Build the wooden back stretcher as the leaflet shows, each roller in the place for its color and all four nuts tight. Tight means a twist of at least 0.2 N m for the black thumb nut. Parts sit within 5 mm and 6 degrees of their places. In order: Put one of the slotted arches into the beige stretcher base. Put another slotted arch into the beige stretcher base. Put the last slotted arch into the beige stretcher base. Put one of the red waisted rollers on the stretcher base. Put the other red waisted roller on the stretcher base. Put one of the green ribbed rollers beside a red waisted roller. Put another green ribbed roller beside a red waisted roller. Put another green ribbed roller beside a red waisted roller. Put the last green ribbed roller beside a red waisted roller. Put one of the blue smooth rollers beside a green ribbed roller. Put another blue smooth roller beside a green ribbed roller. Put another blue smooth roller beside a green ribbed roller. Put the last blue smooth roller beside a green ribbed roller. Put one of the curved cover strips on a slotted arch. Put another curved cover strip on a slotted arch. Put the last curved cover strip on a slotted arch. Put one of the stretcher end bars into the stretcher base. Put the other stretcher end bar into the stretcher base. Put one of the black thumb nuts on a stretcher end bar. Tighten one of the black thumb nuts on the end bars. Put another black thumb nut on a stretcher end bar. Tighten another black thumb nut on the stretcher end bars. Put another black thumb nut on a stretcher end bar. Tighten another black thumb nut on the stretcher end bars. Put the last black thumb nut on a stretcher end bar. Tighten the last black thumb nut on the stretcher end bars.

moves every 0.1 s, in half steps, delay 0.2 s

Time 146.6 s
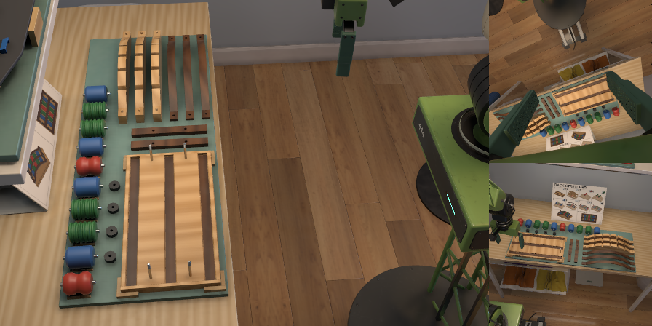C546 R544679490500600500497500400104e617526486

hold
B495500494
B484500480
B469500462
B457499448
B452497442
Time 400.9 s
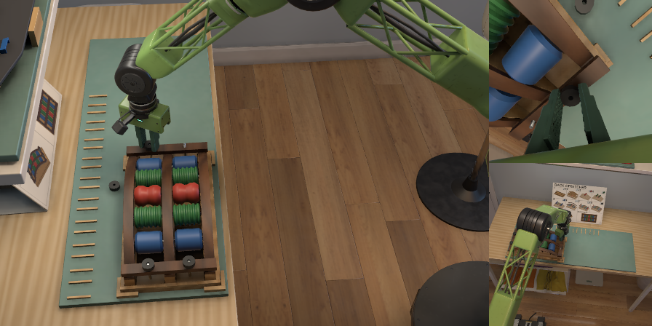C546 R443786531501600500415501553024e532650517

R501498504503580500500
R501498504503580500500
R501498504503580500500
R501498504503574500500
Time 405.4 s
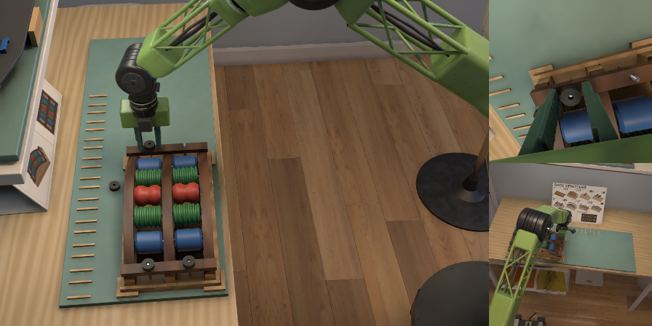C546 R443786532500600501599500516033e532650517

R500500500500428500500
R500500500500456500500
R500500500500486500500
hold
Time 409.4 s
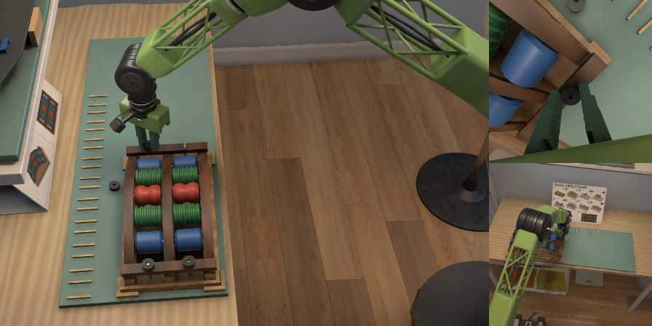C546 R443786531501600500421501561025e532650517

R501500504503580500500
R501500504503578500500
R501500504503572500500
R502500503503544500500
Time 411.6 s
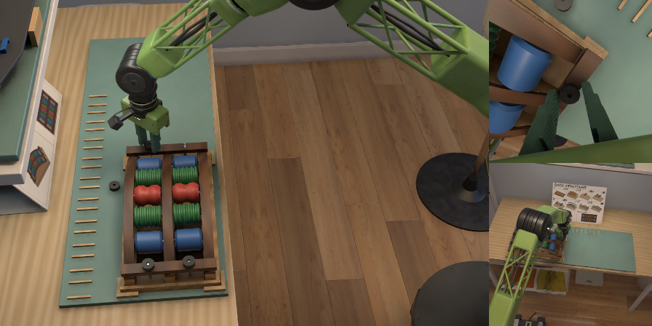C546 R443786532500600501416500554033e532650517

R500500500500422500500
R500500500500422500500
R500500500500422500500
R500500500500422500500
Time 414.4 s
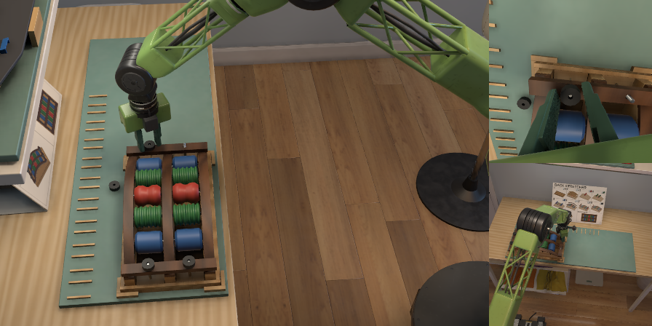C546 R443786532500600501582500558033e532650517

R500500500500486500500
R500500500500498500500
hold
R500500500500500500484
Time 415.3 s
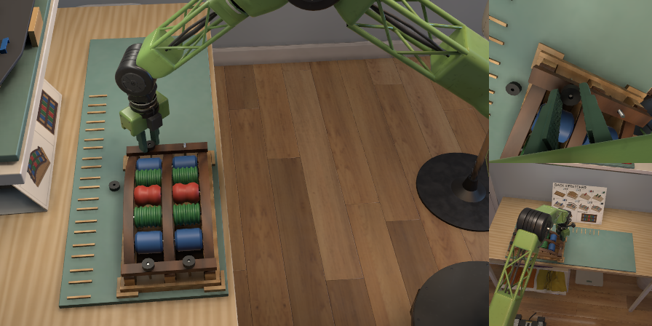C546 R443786532500600501572500570026e532650517

R500500500500578500500
R500498500501578502500
R500498500501578502500
R500500500500578500500
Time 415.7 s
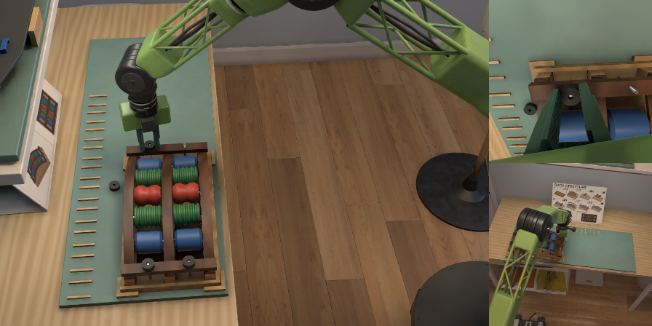C546 R443786532500600500599499515025e532650517

R498500501500578500500
R498500501501578502500
R498498501501578502500
R497500500501578502500
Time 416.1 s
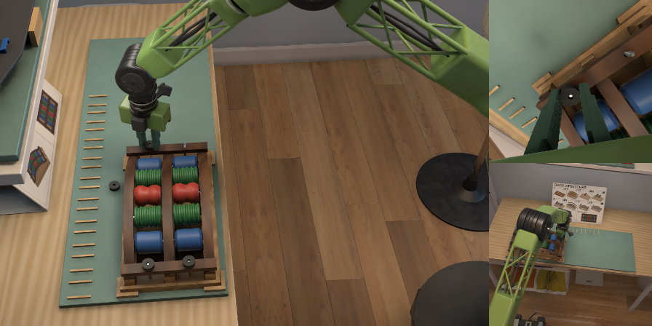C546 R444786532501600500590500456025e532650517

R497500500501580502500
R498500501501580502500
R497500502501578502500
R497500502501578502500
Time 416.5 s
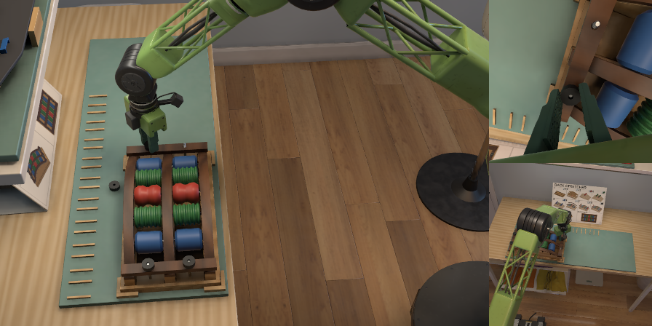C546 R444786532501600500555500416025e532650517

R497500502501578502500
R497500502503578500500
R497500502503578500500
R497500502504578502500
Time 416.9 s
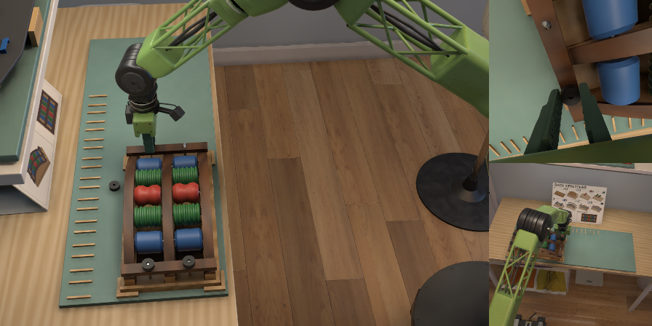C546 R444786532501600500497500400025e532650518

R497500502502580503500
R497500502501580502500
R498500504500578500500
R498500504501578502500
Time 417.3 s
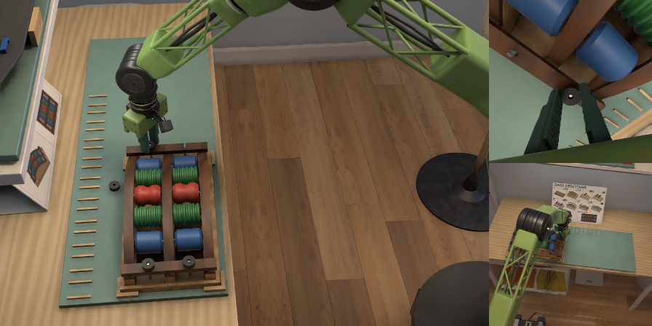C546 R444786532500600500434501425025e532650517

R498500504501578502500
R498500504501578502500
R498500504501578502500
R498500504501578502500
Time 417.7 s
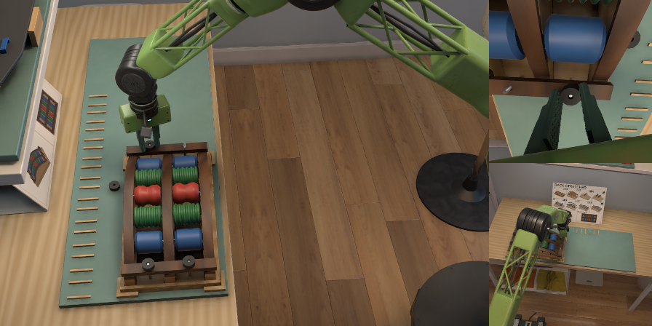C546 R444786532500600500405501468025e532650517

R498500504501580502500
R499500506501580502500
R501500504503578500500
R501500504503578500500
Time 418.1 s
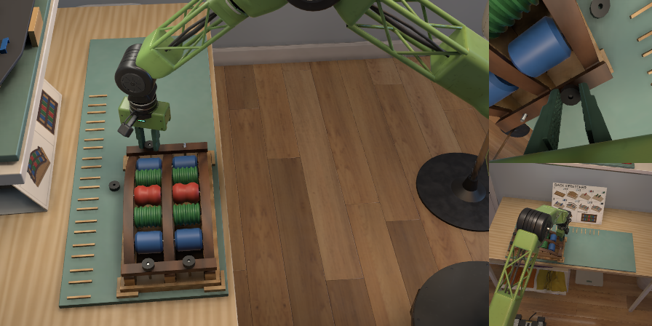C546 R443786532501600500404501528025e532650517

R501500504501578502500
R501500504501578502500
R501500504503578500500
R501500504503578500500
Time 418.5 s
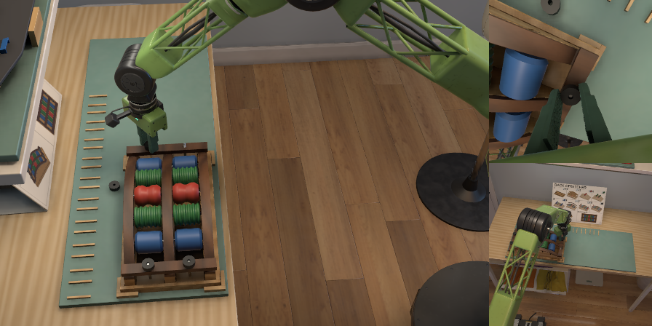C546 R443786532500600500443500582025e532650518

R501500504503574500500
R502500503503546500500
hold
hold
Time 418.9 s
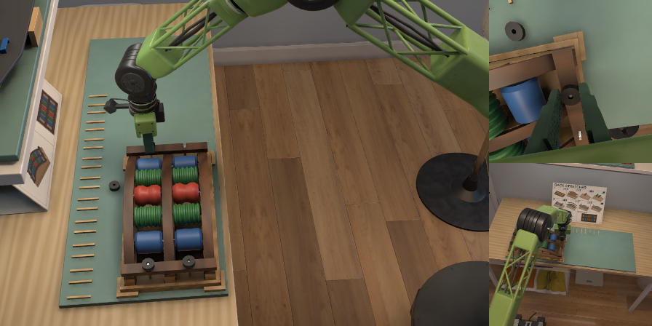C546 R443786532500600500491500600025e532650518

R502500503502500499500
R500500500500500500500
hold
hold
hold
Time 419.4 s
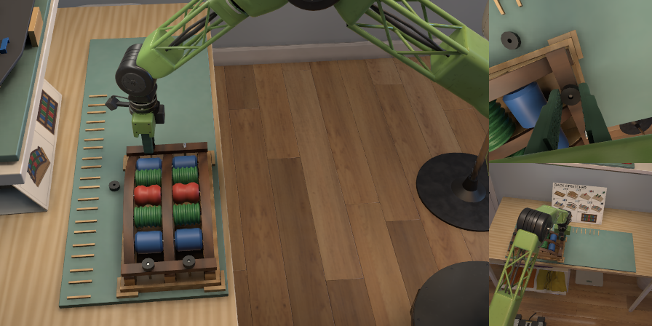C546 R443786532500600500498500600025e532650517

R501500502500494500510
R501500502502486499507
R501500502502460499500
R500500500500434500500
R501500502500424500500
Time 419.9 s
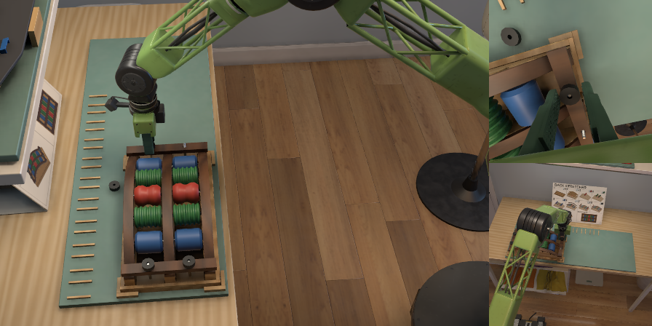C546 R443786532500600501489499599032e532650517

R500500500500422500500
R499500498500422500500
R500500500500422500500
R500500500499422498500
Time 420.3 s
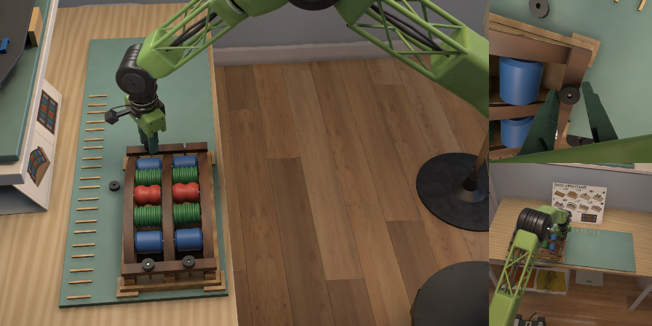C546 R443786532500600501436499577032e532650517

R500500500499422498500
R500500500500422500500
R500498500500422500500
R500500500500422500500
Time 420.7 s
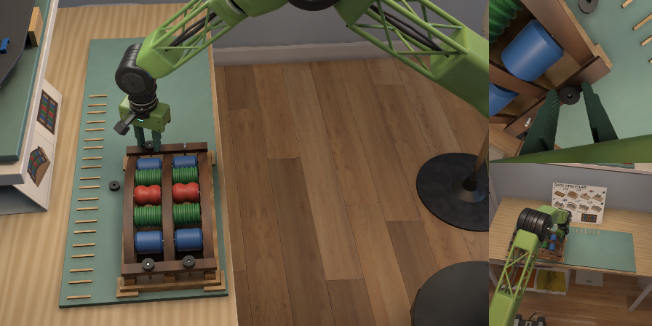C546 R443786532500600500402500519032e532650517

R500502500500422500500
R500500500500422500500
R500498500500422500500
R500500500502422499500
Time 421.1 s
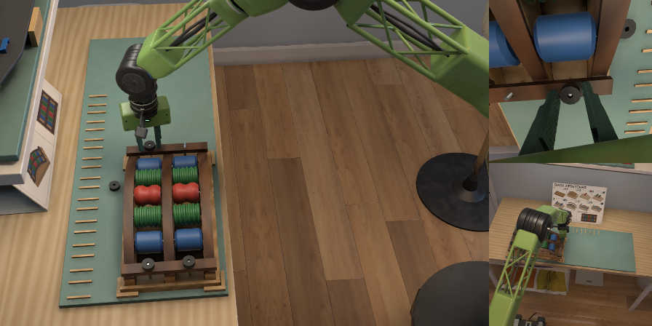C546 R443786532500600500409500460032e532650517

R500500500500422497500
R500500500499422498500
R501500502500422500500
R500500500500422500500
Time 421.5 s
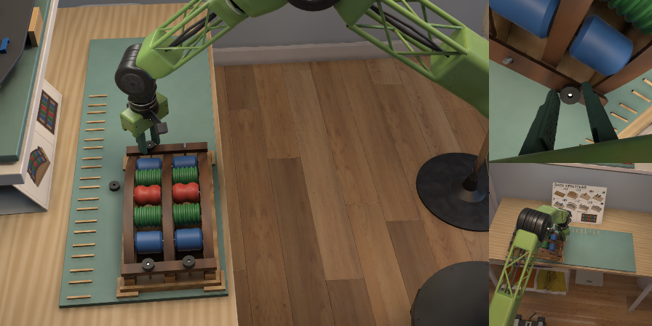C546 R443786532501600501442501419032e532650517

R499500498500422500500
R500500500500422500500
R500500500500422500500
R500500500499422498500
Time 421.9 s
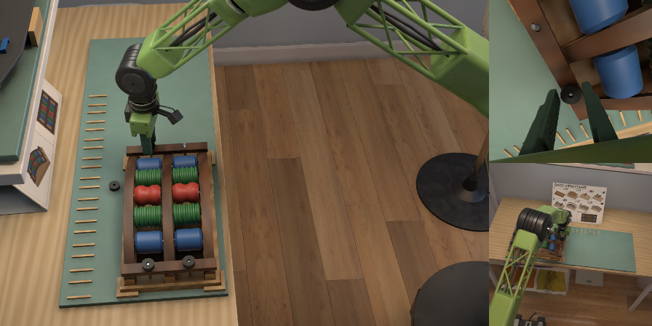C546 R443786532500600501506501400032e532650517

R500500500499422498500
R500500500500422500500
R500500500500422500500
R500500500500422500500
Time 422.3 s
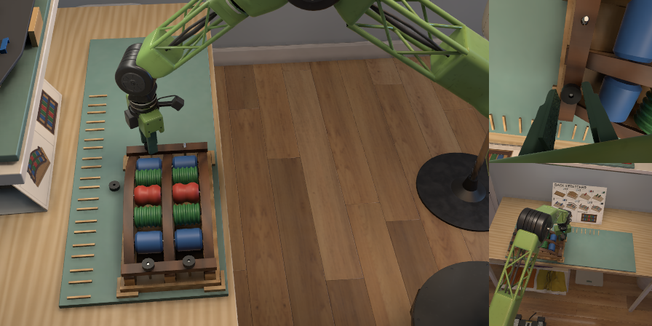C546 R443786532500600500556500417032e532650517

R500500500500422500500
R500500500500422500500
R500500500500422500500
R500500500500422500500
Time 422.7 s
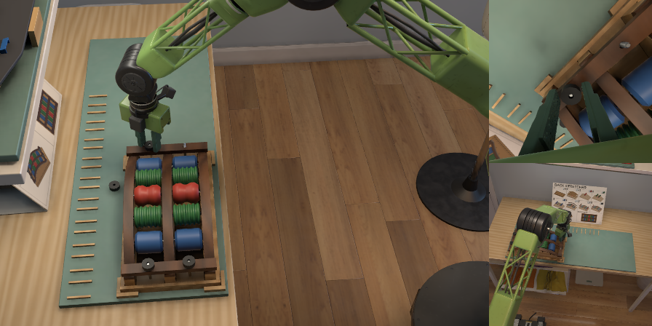C546 R443786532500600500593500463032e532650517

R500500500500422500500
R500500500502422499500
R500500500502422499500
R500500500499422498500
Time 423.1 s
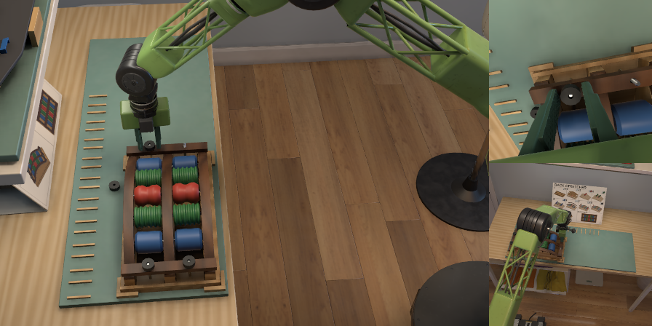C546 R443786532500600501597500523032e532650517

R500500500499428498500
R500500500500456500500
R500500500500484500500
hold
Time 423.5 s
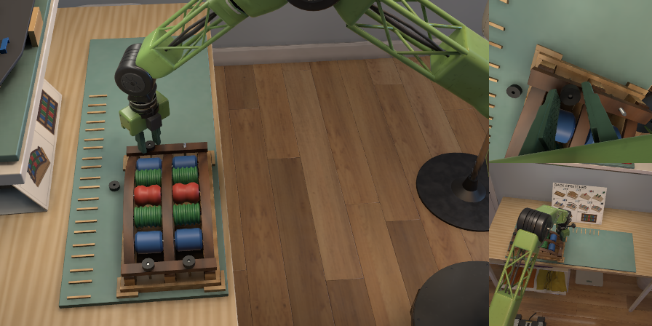C546 R443786532501600501571499570032e532650517

hold
R500500500500504500484
R500500500500512500500
R500500500501538502500
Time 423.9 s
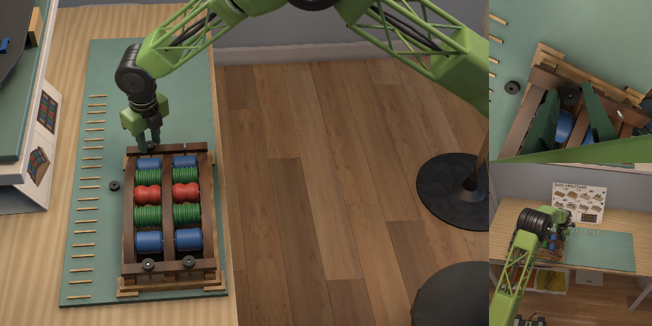C546 R443786532501600501569499572032e532650517

R500500500501566502500
R500500500500576500500
R500500500500578500500
R500500500500578500500
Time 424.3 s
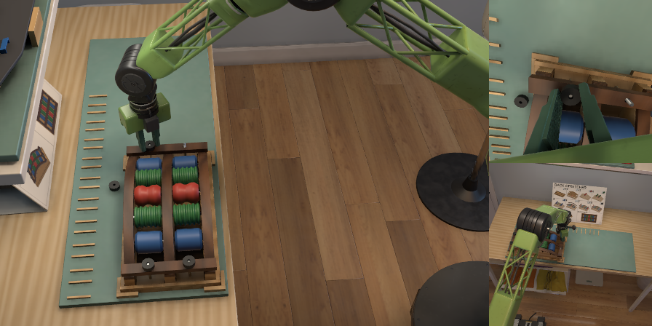C546 R443786532501600501593499537025e532650517

R500500500501578502500
R500500500501578502500
R499500498500578503500
R499500498500578503500
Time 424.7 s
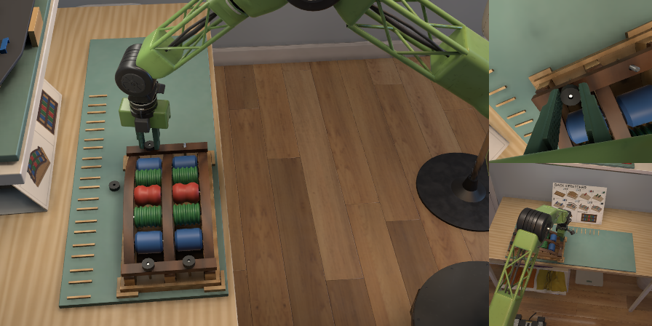C546 R444786532501600501597499477025e532650517

R497500500501578502500
R497500500501578502500
R497500500501578502500
R497500500501578502500
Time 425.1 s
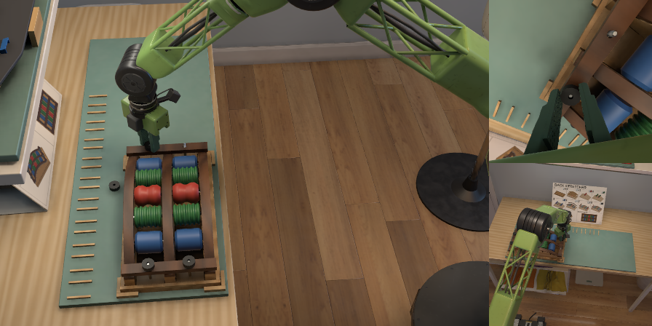C546 R444786532501600501573500431025e532650517

R497500500501578502500
R496500501501578502500
R496500501501578502500
R497500502502578503500
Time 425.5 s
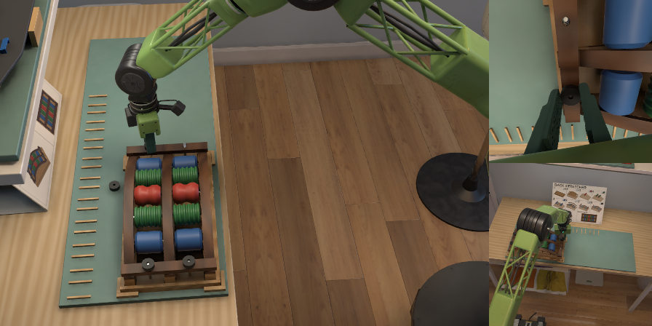C546 R444786532501600500521500402025e532650517

R497500502504578502500
R497500502503578500500
R497500502501580502500
R497500502501580502500
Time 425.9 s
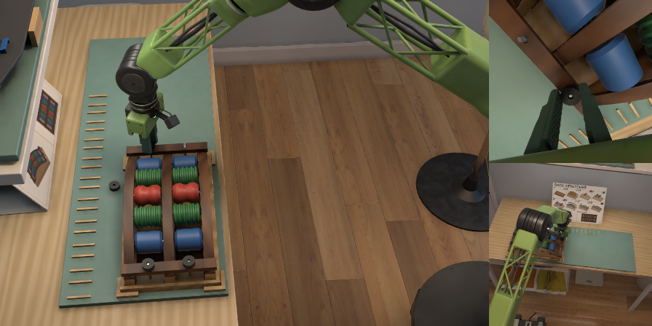C546 R444786532501600500463500407025e532650517

R497500502501578502500
R497500502501580502500
R498500504501580502500
R500500503501580502500
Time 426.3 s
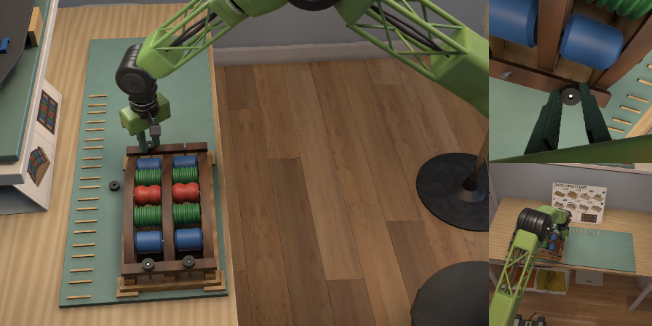C546 R443786532500600500413500451026e532650517

R501500502500574500500
R500500500500546500500
hold
hold
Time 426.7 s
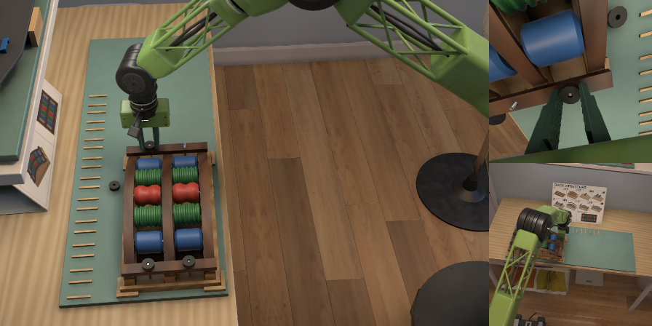C546 R443787532500600500400500497024e532650518

R500498500500502500492
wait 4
R499498498500536500500
R499498498500570500500
R499498498500562500500
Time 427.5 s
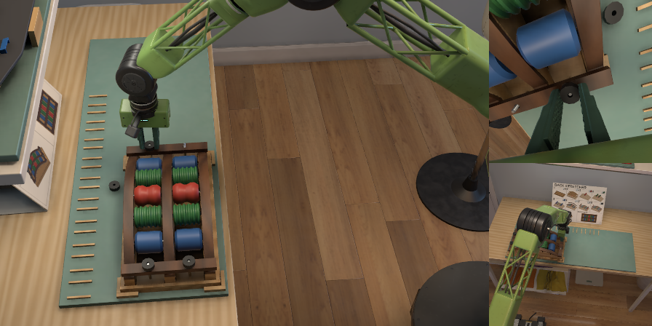C546 R443787532500600500400500503024e532650517

R499498498500532500500
hold
hold
R498498501501538502500
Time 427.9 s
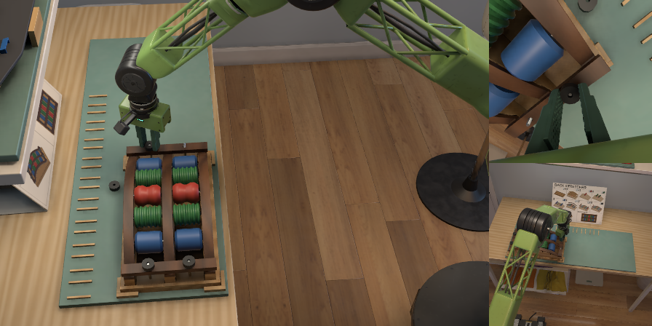C546 R444787532501600500407501536024e532650517

R498498501501572502500
R497498500501566502500
R497500500500534500500
hold
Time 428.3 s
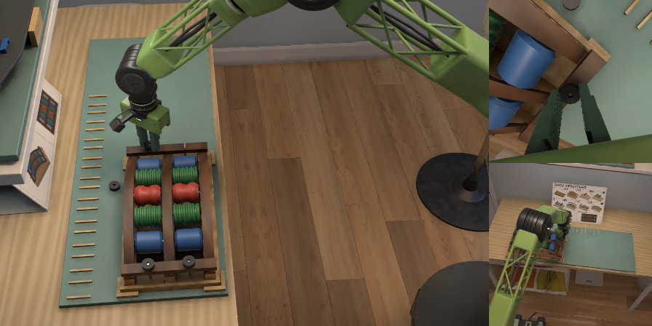C546 R444786532501600501423500563026e532650517

hold
R500500500500500500500
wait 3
R500500500500500500512
hold
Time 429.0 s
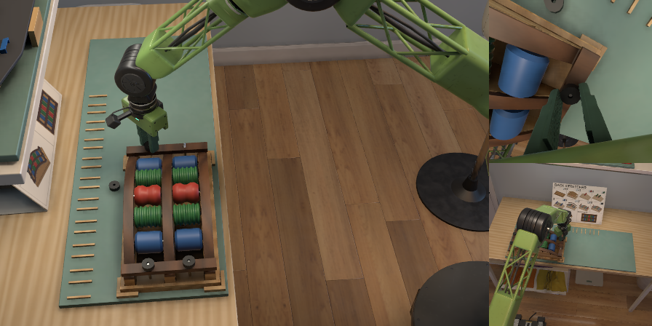C546 R443786532501600501428500569025e532650517

hold
hold
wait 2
R498480501501502502500
R497462500501498502500
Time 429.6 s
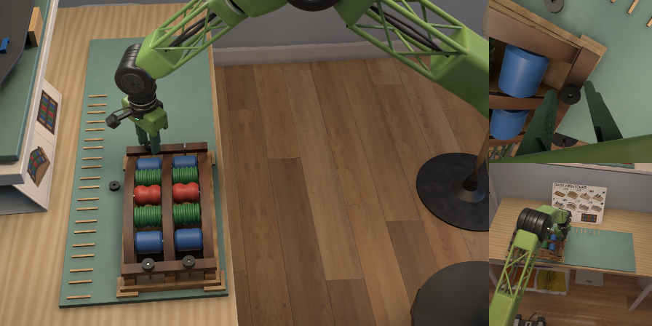C546 R443786532501600501428500569038e532650517

R486458491500468500500
R470470480499436498500
R461484474499422498500
R460494472500420500500
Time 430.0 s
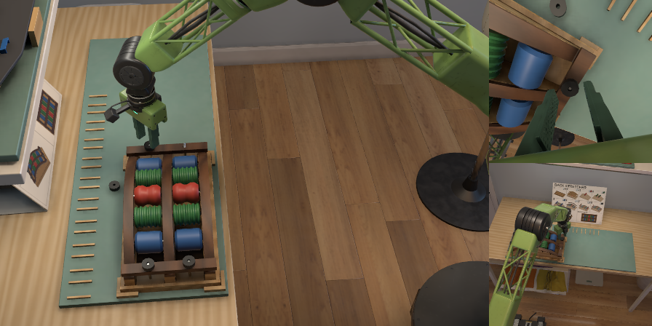C546 R441779530500600501417500556038e533648515

R461502474500422500500
R463504473500422500500
R464504474500420500500
R464504474500420500500
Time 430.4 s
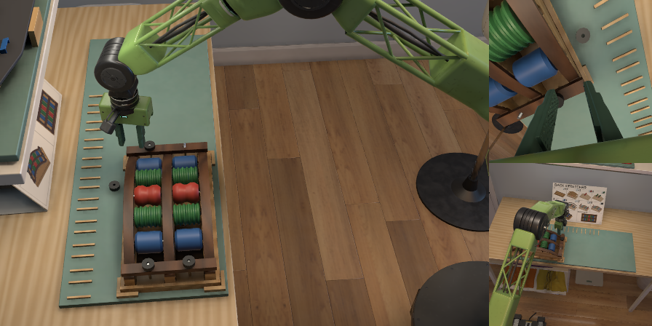C546 R432778524501600501400501498038e529654512

R465508476499420498500
R465512476499420498500
R467514475500422500500
R468520477498422501500
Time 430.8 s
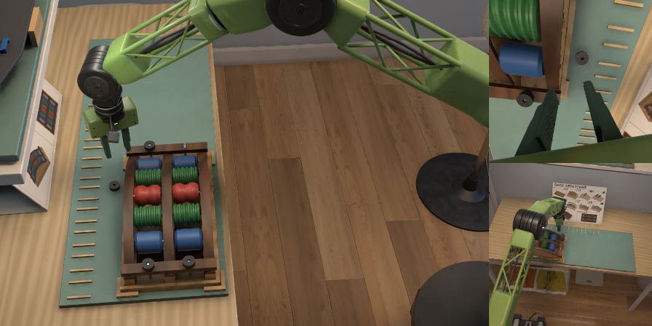C546 R425779520501600501415501447038e525660509

R469526478498420501500
R471534481500420500500
R479544485500424500500
R487548492500432500500
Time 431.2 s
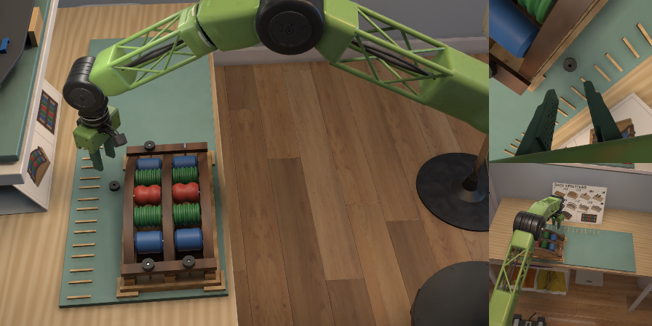C546 R418783515500600500462500408038e521668506

R492530496500458500500
hold
hold
hold
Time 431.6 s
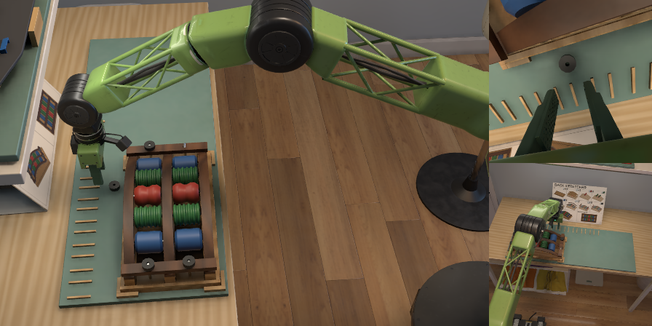C546 R414792512501600501509501400038e517677505

R524506502
R546514506
R541526505
R521542502
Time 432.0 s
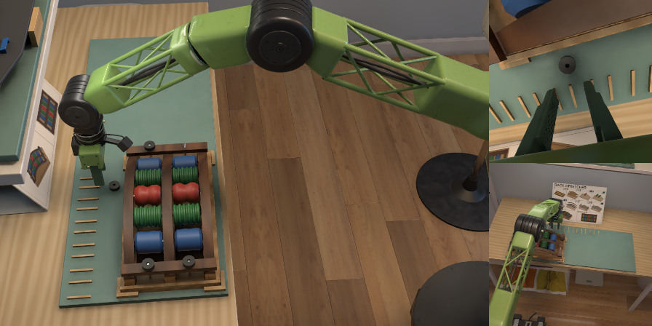C546 R417793512501600501509501400038e518674505

R508542501
R504528502
R500514500
hold
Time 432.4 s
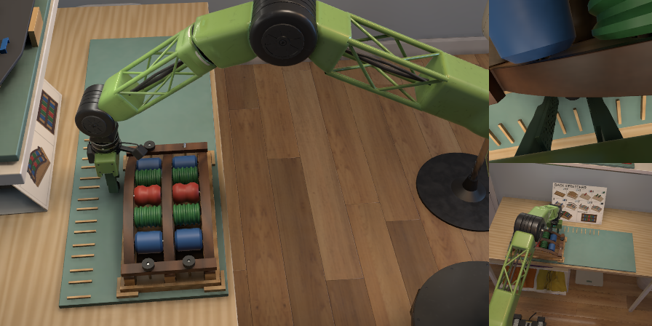C546 R423801513501600501509501400038e518674506

hold
hold
R500500500500500500477
hold
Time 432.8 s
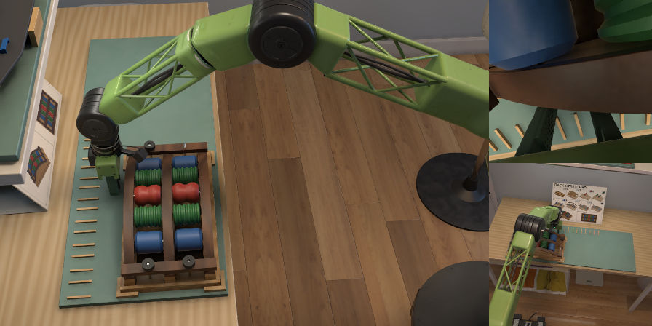C546 R423802513501600501509501400038e518674506

hold
hold
hold
hold
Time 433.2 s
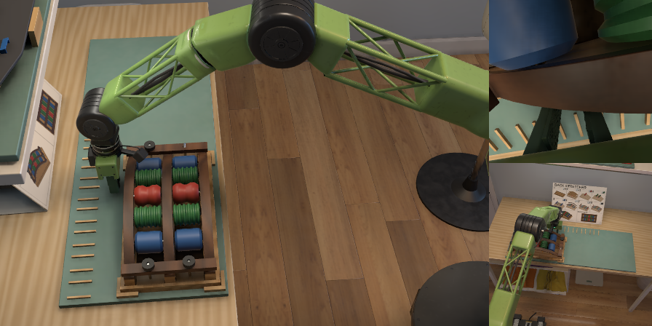C546 R423802513501600501509501400026e518674506

hold
hold
R500456500
R500414500500494500500
R506400501500468500500
